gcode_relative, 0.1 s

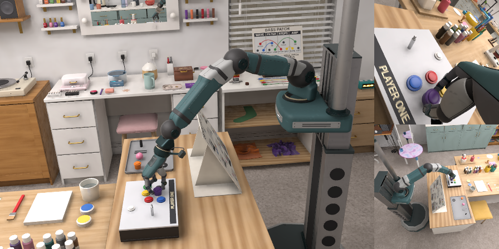R 633 385 78, -14 -8 -99, 83 53 -16, 16, tips 16 26 124, 15 69 125, 6 45 62. Base. Camera 365 1611 899, 11 -91 -41, -99 -9 -5

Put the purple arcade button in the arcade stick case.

G91 G1 X0.0 Y0.0 Z-0.3 A0.0 B0.0 C0.0 S1.3
M100 (thumb) -0.3 -2.5 0.8
M100 (index) -0.2 3.2 0.7
